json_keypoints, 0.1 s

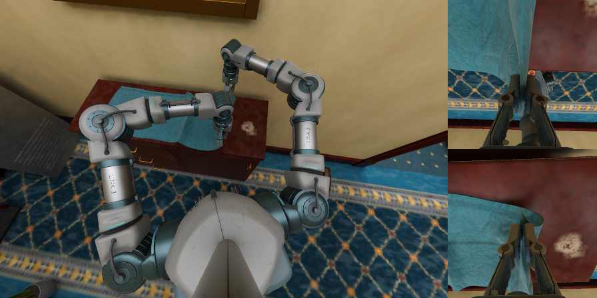R 629 -205 961, 0 0 -100, -41 -91 0, 4. L 395 -101 965, 0 -1 -100, -42 -91 1, 6. Base. Head -16 68. Camera 94 -19 1577, 36 -10 -93, -28 -96 0
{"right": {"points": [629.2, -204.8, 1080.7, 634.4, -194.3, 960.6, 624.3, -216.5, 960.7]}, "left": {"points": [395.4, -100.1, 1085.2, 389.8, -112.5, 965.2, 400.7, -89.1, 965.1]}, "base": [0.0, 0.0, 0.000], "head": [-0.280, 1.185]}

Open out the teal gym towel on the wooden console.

{"right": {"points": [628.1, -211.2, 1075.4, 633.1, -200.8, 955.4, 623.2, -222.7, 955.4]}, "left": {"points": [395.2, -104.3, 1078.0, 389.9, -116.1, 958.1, 400.1, -94.0, 957.9]}, "base": [0.0, 0.2, 0.000]}
